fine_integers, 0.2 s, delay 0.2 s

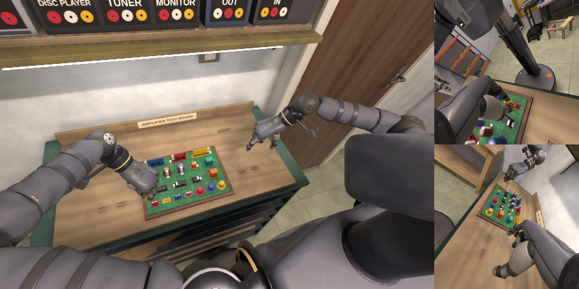R 443 -126 138, 0 0 -100, 17 99 0, 55, tips 15 -1 124, 15 94 125, 6 44 74, -10 40 66, -22 40 59. L 390 302 100, -3 -3 -100, 67 74 -4, 0, tips 15 -39 124, 16 -56 125, 6 -45 63, -10 -42 56, -22 -41 51. Camera 78 252 739, 55 -29 -78, -34 -93 11
44315,-12620,13785,2708,31294,-3,5480,1492,-72,12429,1498,9431,12525,576,4385,7440,-986,4007,6592,-2168,3959,5933,38966,30244,10001,-11261,-29148,596,0,1502,-3897,12407,1604,-5634,12510,644,-4524,6299,-1029,-4207,5624,-2171,-4090,5147

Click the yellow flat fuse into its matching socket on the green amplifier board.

44300,-12615,13785,2711,31298,4,5533,1478,-121,12442,1502,9451,12523,574,4393,7440,-991,4009,6554,-2179,3975,5881,38891,28019,9990,-15525,-27074,543,35,1600,-4732,12127,1722,-4792,12221,641,-4520,6280,-1050,-4228,5601,-2125,-4090,5138
